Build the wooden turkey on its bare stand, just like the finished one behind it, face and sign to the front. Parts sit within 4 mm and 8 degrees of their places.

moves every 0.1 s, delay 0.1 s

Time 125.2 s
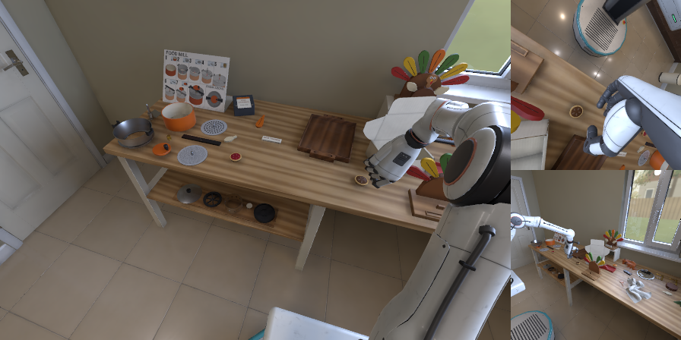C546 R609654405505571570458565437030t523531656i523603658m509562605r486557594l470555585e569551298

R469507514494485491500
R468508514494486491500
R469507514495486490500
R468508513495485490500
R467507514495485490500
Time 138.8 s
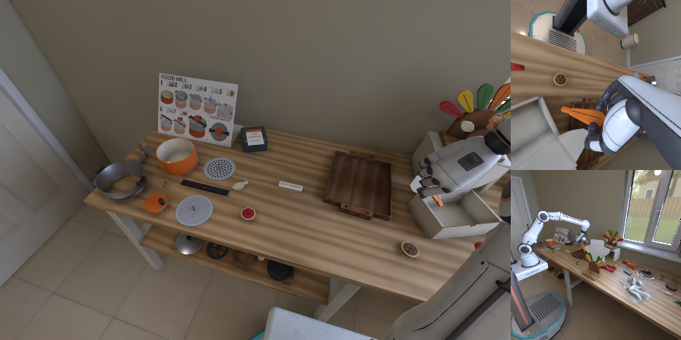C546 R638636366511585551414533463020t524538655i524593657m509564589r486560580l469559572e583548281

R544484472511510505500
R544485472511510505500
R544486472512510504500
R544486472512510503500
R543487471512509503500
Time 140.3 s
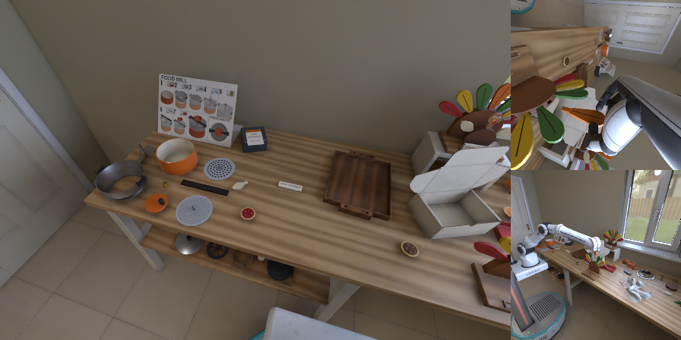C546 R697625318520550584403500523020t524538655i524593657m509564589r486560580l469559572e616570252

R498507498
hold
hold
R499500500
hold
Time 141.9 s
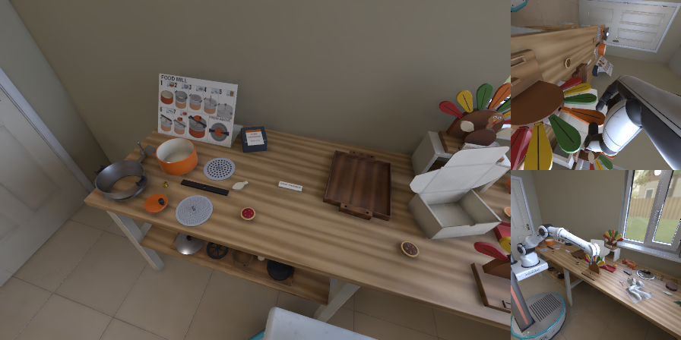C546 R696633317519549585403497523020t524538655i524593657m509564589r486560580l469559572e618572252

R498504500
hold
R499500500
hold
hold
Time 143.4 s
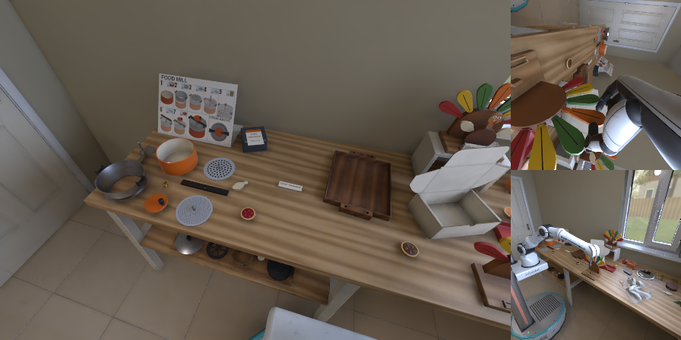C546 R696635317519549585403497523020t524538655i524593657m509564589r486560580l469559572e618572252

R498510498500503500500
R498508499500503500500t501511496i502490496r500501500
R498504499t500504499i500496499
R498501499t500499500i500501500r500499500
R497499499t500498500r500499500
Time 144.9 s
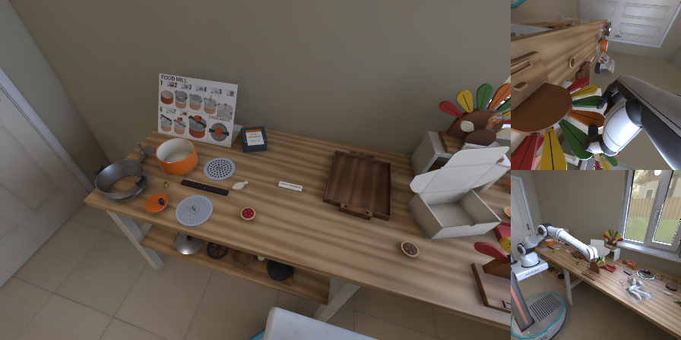C546 R696639316523549584404497528024t523535655i524598657m509562605r486557590l469556581e616570251

R495495486l501500502
R492489481500499499500r499501502l501500503
R490484481499497498500
R488478486497492496500
R487474493495487494500t500499500i500501500
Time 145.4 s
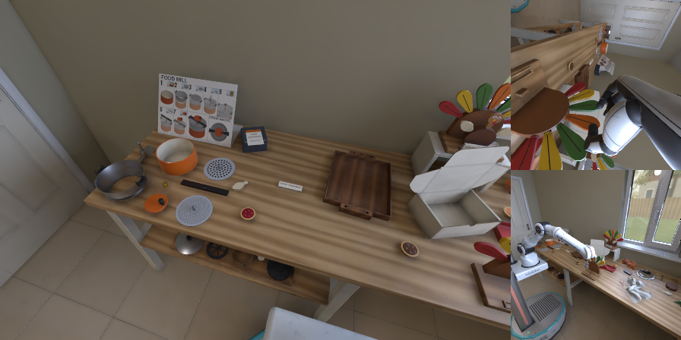C546 R692634308522550584403499525024t523535655i524598657m509561606r486557594l470556584e613565248

R486473501493485492500t498494506i498506506
R486474507493484492500t496490514i498512517
R486475513494484492500t498486519i499511519
R486476517494484492500t502485514i500516513
R485477520493484491500t502484507i500512504
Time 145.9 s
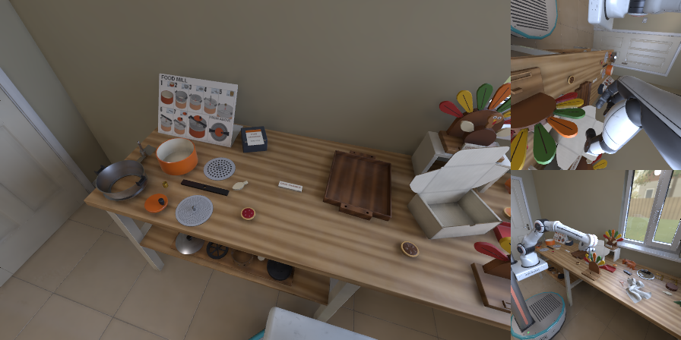C546 R685621310507556582401516498044t520522672i522612675m509561606r485557594l470556584e610562254

R486479522493484491500t501483503i500517502
R486481525494484491500i500512501
R486483526494485490500t499492500
R486484526494486489500
R486484526494486489500
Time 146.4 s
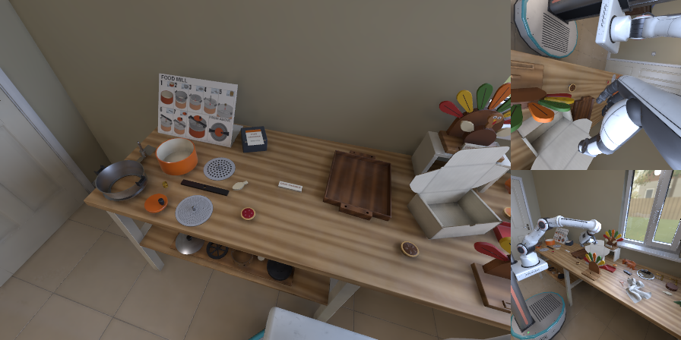C546 R677611322496566575411531468073t522502677i522631678m509561606r485557594l470556584e606560264

R486486525495486489500
R487488525495486489500
R487489524495486489500
R488490523495486489500
R488491522495487488500
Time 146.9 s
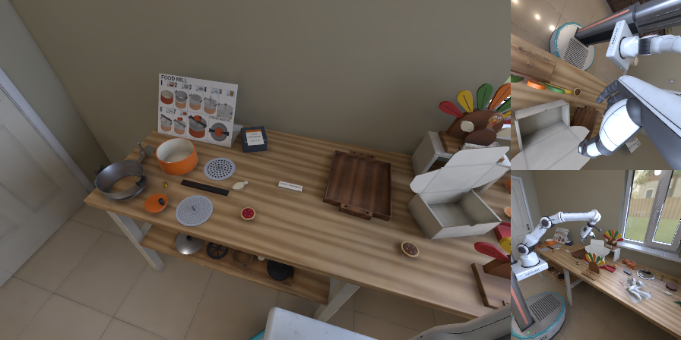C546 R670605335492574566431544442074t521501676i522631678m509561606r485557594l470556584e601558274

R488491522495487488500
R488491522496487488500
R489493521496486488500
R490493520495487488500
R490493521495487488500
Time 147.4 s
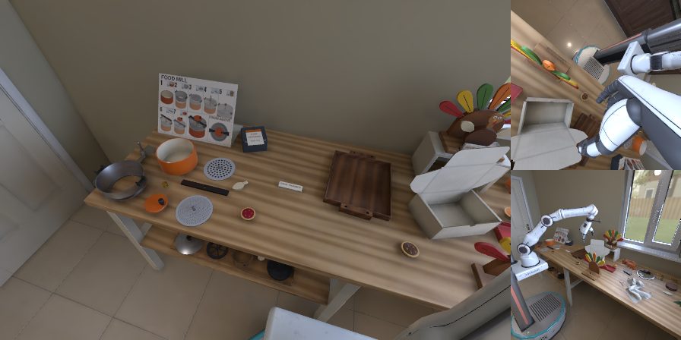C546 R665602346493582557459550424074t521501676i522631678m509561606r485557594l470556584e594555282

R490494521496487488500
R491495521496487488500
R491494521496487488500
R491494521495487488500
R491495521496487488500
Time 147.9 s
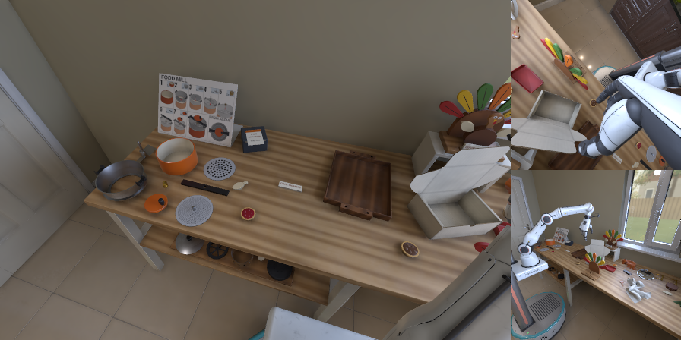C546 R661600358498587549491549413074t521501676i522631678m509561606r485557594l470556584e586553288

R492496521496487488500
R492495521496487487500
R492495522496487487500
R492496522496487488500
R493497522497487488500
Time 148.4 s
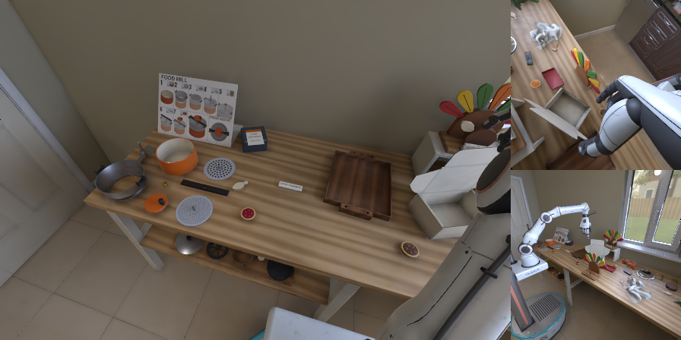C546 R658598369507591542524539411074t521501676i522631678m509561606r485557594l470556584e577551292

R493496522497487487500
R493496521497487487500
R492497522497487487500
R493497522497487487500
R493496522497487488500
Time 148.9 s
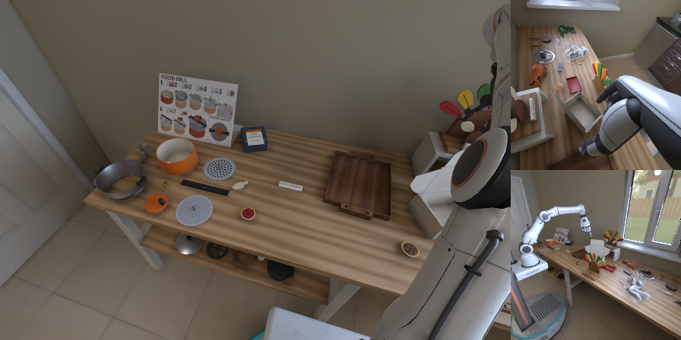C546 R655597382519590538553524419074t521501676i522631678m509561606r485557594l470556584e569548293

R493497522497487488500
R493498522497487488500
R493498521498487489500
R495497517498489491500
R496498512499492492500
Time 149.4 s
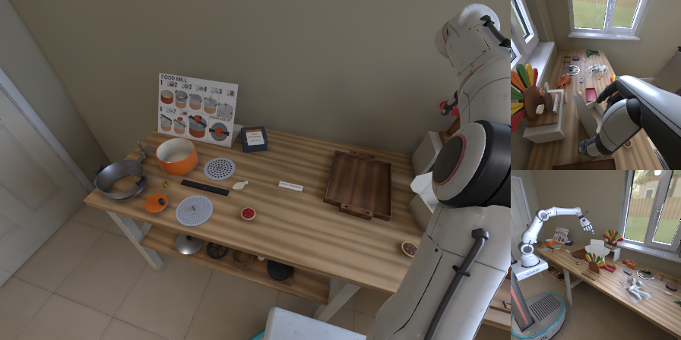C546 R652596394528588538575505434074t521501676i522631678m509561606r485557594l470556584e564547294

R497499507500495495500
hold
hold
hold
hold
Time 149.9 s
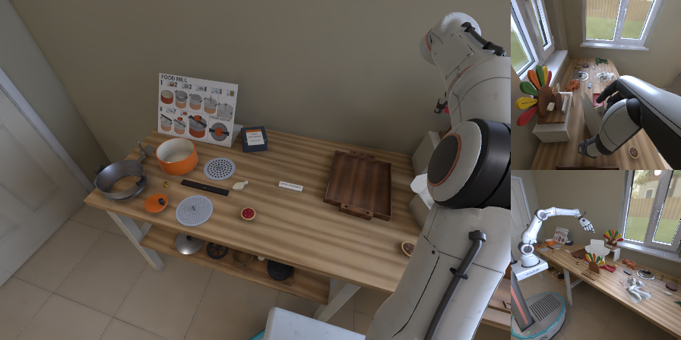C546 R651595397531587539579500438074t521501676i522631678m509561606r485557594l470556584e563546293

hold
R501499497
hold
R501499498
hold
hold
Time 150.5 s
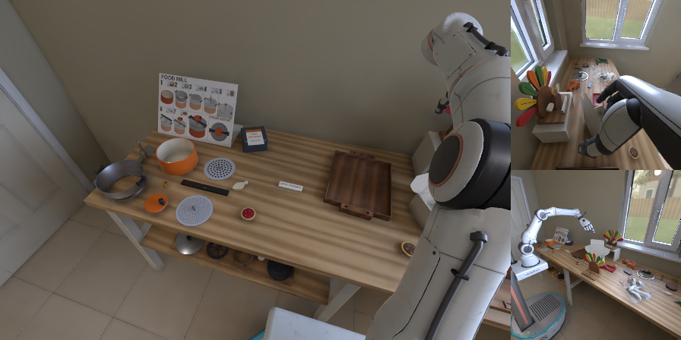C546 R651595397531587539579500438074t521501676i522631678m509561606r485557594l470556584e563546293

hold
B500498500
B499494500
B499489500
B499483500
B498478501
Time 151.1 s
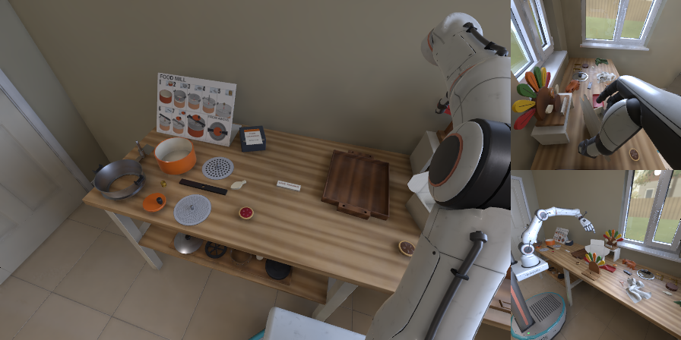C546 R652595397531586539578500438074t521501676i522631678m509561606r485557594l470556584e563546293

B497473501
B497469500
B497464500
B497460501
B496455501
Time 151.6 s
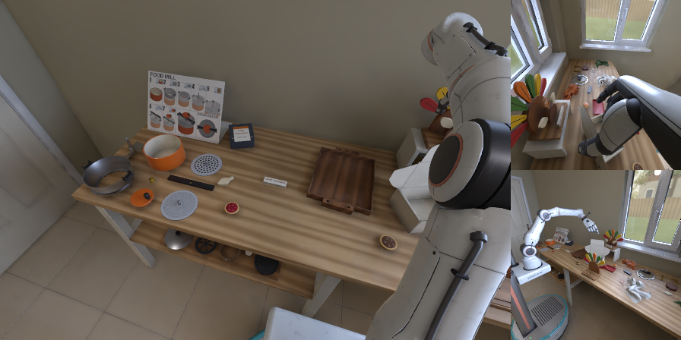C546 R651595397531587539578500438074t521501676i522631678m509561606r485557594l470556584e563546293

B496451501
B495448501
B495444501
B495441501
B495438501
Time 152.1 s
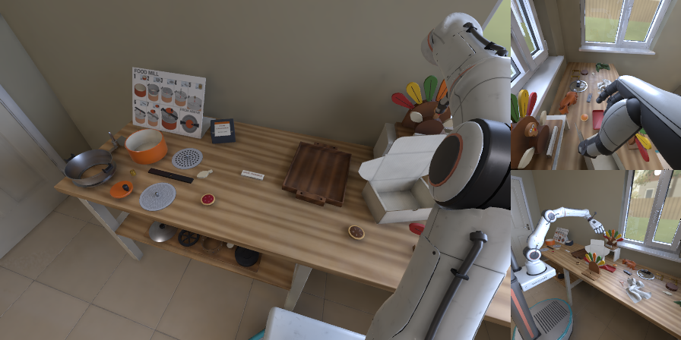C546 R651595397531586539578500438074t521501676i522631678m509561606r485557594l470556584e563546293

B494435501
B494433501
B494431501
B494428501
B494428501
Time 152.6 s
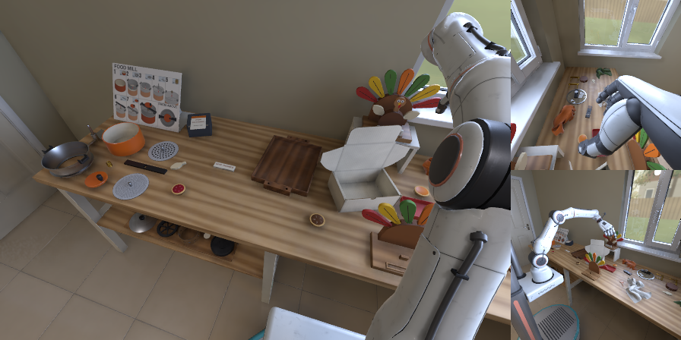C546 R651595397531587539579500438074t521501676i522631678m509561606r485557594l470556584e559546295

B494426501
B493425502
B493425502
B493425501
B494425501
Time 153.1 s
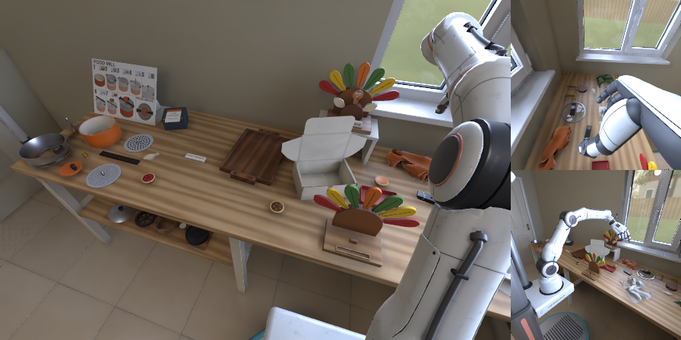C546 R651595397531586539579500438074t521501676i522631678m509561606r485557594l470556584e563546293

B494427501
B494428501
B494430501
B494431501
B494432501
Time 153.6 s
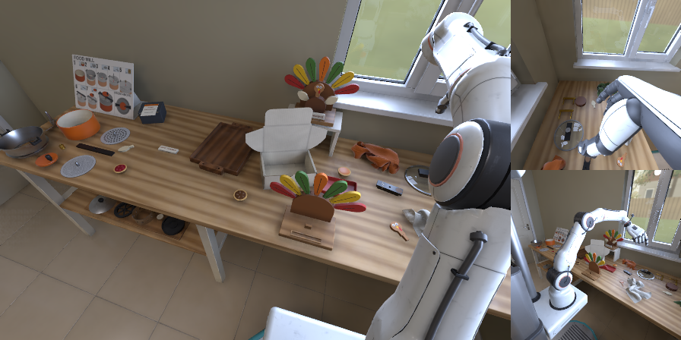C546 R651595397531587540579500438074t521501676i522631678m509561606r485557594l470556584e563546293

B494436501
B495439501
B495442501
B495444501
B495449501
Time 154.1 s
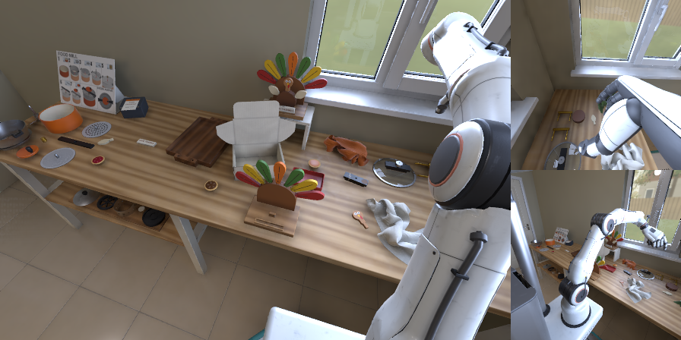C546 R651595397531587540579500438074t521501676i522631678m509561606r485557594l470556584e560546294

B496453501
B496457501
B497460501
B497465501
B497470500
